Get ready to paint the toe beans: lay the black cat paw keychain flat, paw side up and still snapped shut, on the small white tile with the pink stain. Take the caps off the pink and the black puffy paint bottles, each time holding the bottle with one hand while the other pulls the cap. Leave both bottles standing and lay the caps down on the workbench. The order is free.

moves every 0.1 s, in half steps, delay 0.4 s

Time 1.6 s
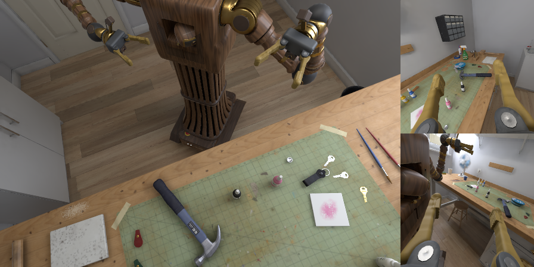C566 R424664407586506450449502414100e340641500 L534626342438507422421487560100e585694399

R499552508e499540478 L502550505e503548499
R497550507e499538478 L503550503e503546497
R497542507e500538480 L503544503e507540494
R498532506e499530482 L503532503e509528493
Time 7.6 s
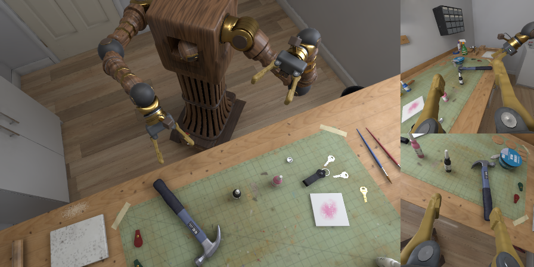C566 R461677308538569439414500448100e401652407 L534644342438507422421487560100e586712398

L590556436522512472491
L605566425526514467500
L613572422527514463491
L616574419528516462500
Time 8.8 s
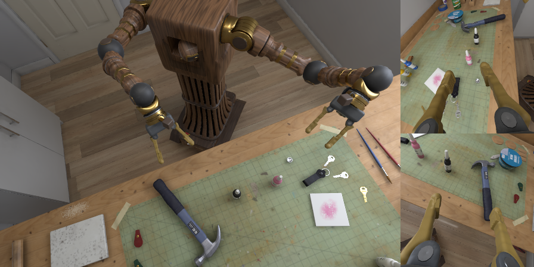C566 R461677308538569438414500448100e401652407 L575673310440561448433497575054e598687399

L500572472e483454467
L493544491e486474475
Le487476480
hold
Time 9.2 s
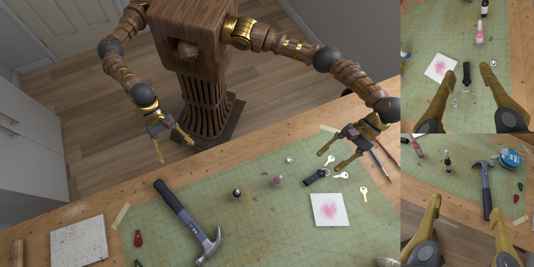C566 R461677308538569438414500448100e401652407 L584691298447573458437499578051e598670396

L497498507
hold
hold
L493514506
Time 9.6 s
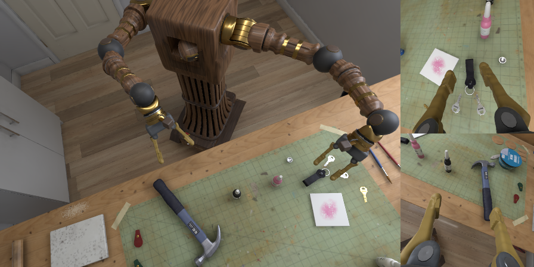C566 R461677308538569439414500448100e401652407 L583697296448574458437500578051e597669395

L488534502500498500500
L484558498
L482570497503498499500
L484564498
L488552502
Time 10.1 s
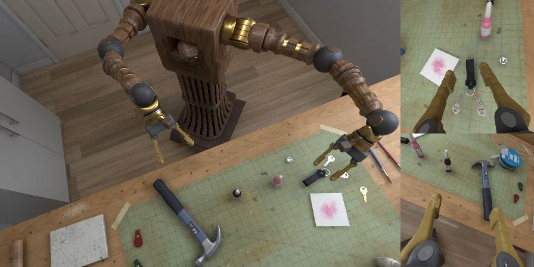C566 R461677308538569439414500448100e401652407 L583698295448574457437500577051e597670395

L493530506
hold
hold
L498496510500500500469
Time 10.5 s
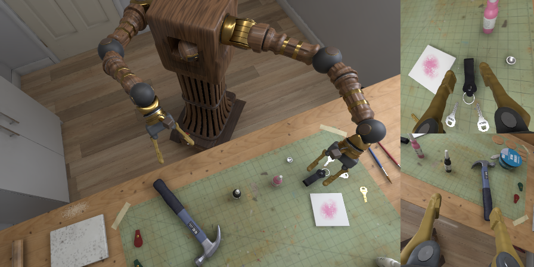C566 R461677308538569439414500448100e401652407 L580708293449575458436500577051e597670394

hold
hold
hold
hold
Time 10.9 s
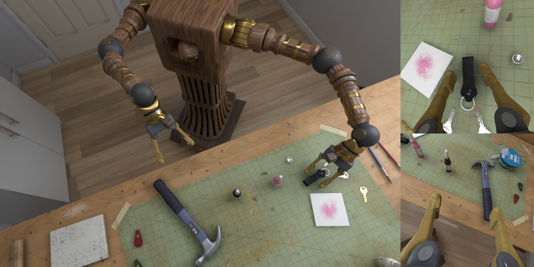C566 R461677308538569439414500448100e401652407 L579713292449575457436500577051e597670394

hold
hold
L499494513
L499492514
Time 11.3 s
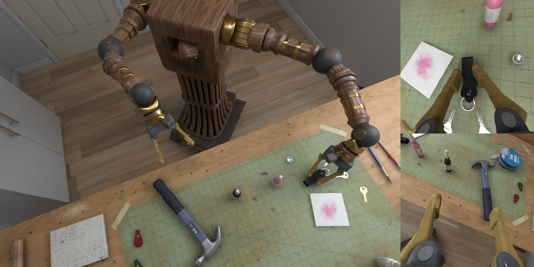C566 R461677308538569439414500448100e401652407 L579713292449575458436500577023e597670394

L500492517
hold
hold
L497494512
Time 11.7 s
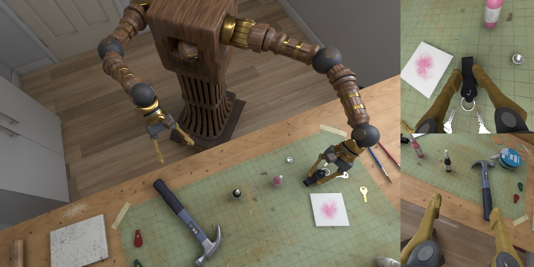C566 R461677308538569439414500448100e401652407 L580713293449575458436500577023e597670394

hold
hold
hold
hold
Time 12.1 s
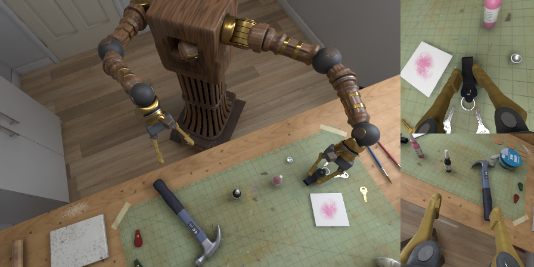C566 R461677308538569439414500448100e401652407 L580712293449575458436500577023e597671395

L503474514
L507454516500496500500
L509440510497488501500
L512444503500476500500
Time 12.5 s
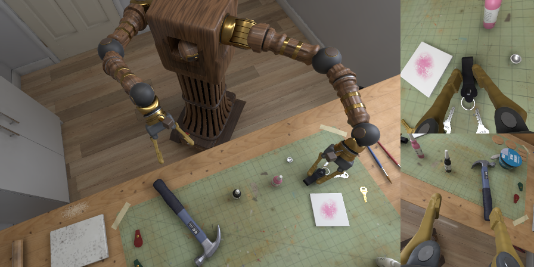C566 R461677308538569439414500448100e401652407 L580712293449575458436500577023e597671395

L513462488500460500500
L517480474500444500500
L520492465500432500500
L521496459497424501500
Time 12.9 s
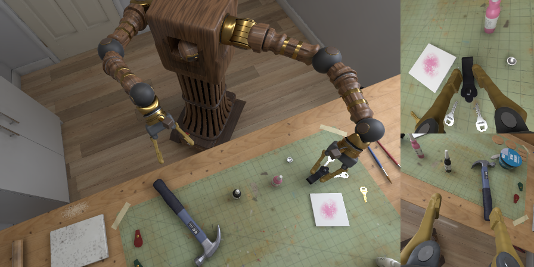C566 R461677308538569439414500448100e401652407 L581705293452575454431500573023e598672396

L521498459497420501500
L521498459497420501500
L520498461497428501500e472446450
L517500464497438501500e465444441
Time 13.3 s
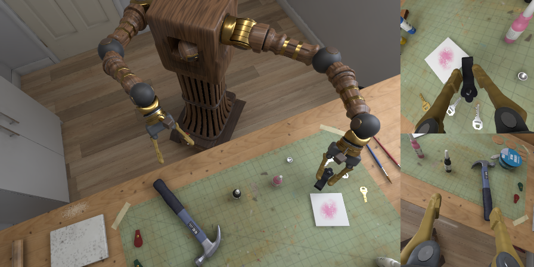C566 R461677308538569439414500448100e401652407 L584703288468575442413500549023e599674397

L511506455500454500500e449438428
L504514446500470500500
L500520440500484500500
L498526445
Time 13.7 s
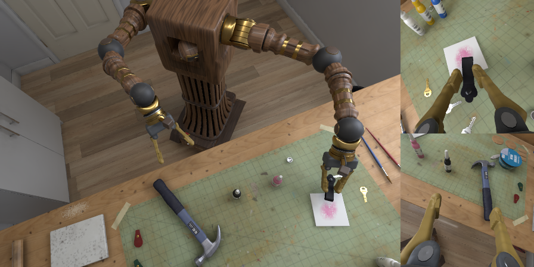C566 R461677308537569439414500448100e401652407 L588703280495574433400500507023e598671395

L497526458
L498524471
L500516485
hold
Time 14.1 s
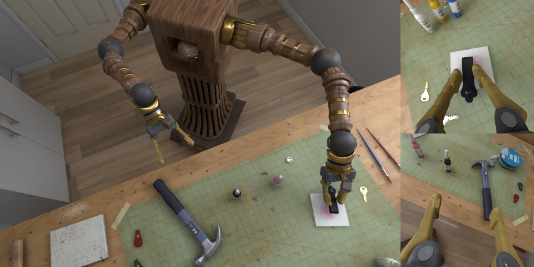C566 R461677308538569439414500448100e401652407 L589706269507575434401500489023e589662384

hold
hold
hold
hold
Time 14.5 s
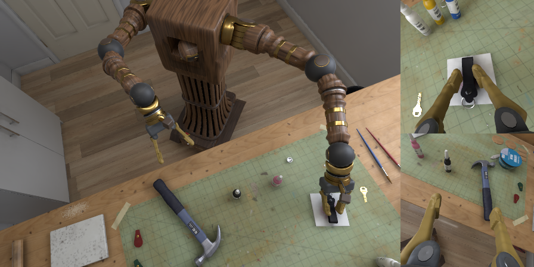C566 R461677308537569439414500448100e401652407 L588710264507575434401500489023e585662379

hold
L502496507
hold
hold
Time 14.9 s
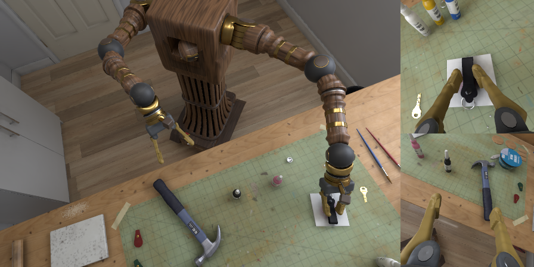C566 R461677308538569439414500448100e401652407 L588710263507574434401500489023e585662379

hold
hold
L501500509
L501502509500500500518
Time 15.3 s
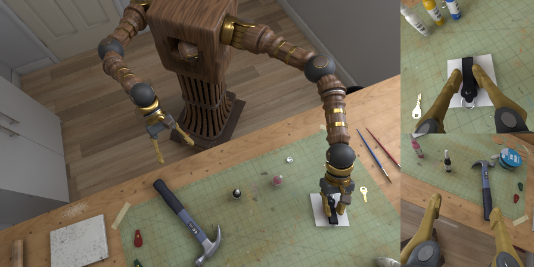C566 R461677308538569439414500448100e401652407 L589710263507574434401500489023e585662379

hold
hold
hold
L498494510500500500504
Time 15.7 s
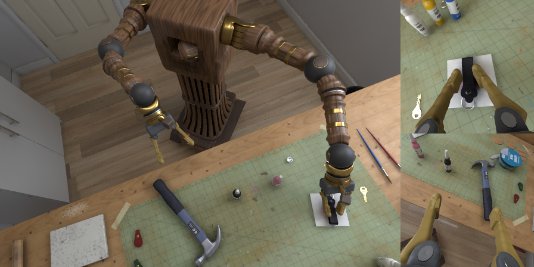C566 R461677308538569439414500448100e401652407 L589711263507574434401500489024e584662379

L499472514
L496448520500500500507
L491428533496500500500
L482422551492502499505
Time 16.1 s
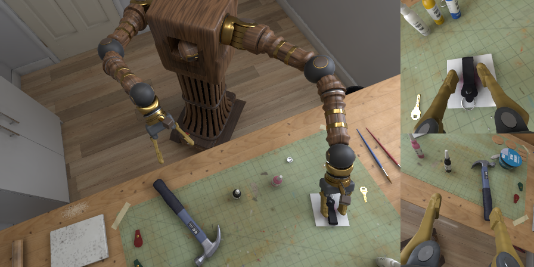C566 R461677308538569439414500448100e401652407 L589711263507574434401499489045e584662379

L464440574483504500500
L447460595473508498503
L427482609467510498500
L408494614460510497500
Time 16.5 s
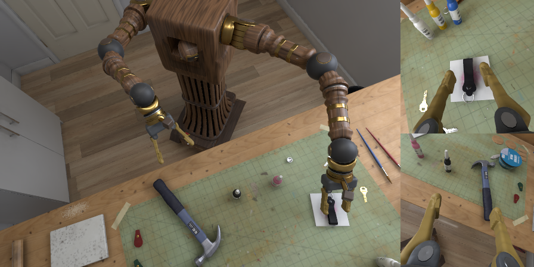C566 R461677308538569439414500448100e401652407 L587701267507573432401499490057e589661383

L389508611458512498500
L377516604457512500500
L374526590459514501500
L377532578463512501503e501512509
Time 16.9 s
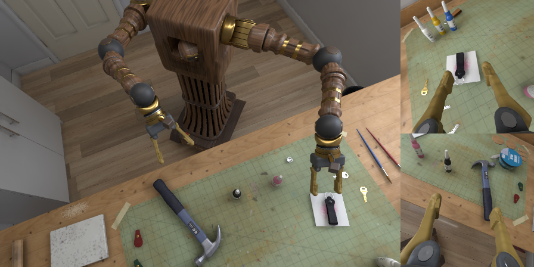C566 R461677308538569439415500448100e401652407 L577697283505560420400500494060e600676400

L395532559471512502500e500486489
L418526545478510502500e500466474
L450514528
hold
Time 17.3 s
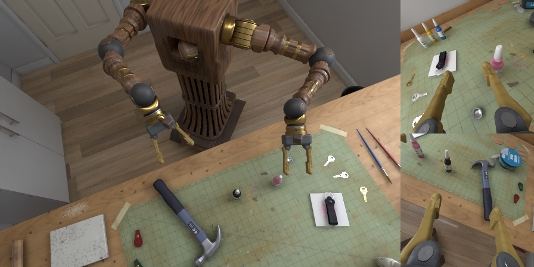C566 R461677308538569439415500448100e401652407 L559699296501542409400500499060e602688410

hold
hold
hold
hold
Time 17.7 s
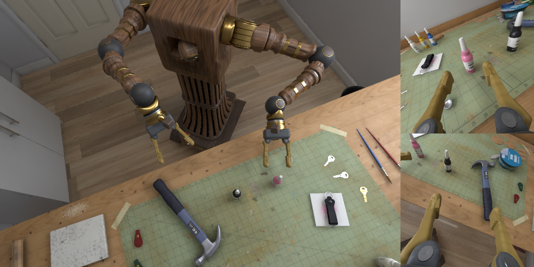C566 R461677308538569439414500448100e401652407 L546704303497531405400500504063e603688412

hold
L502504484
L502510462
L501516438
L499518426
L499514433
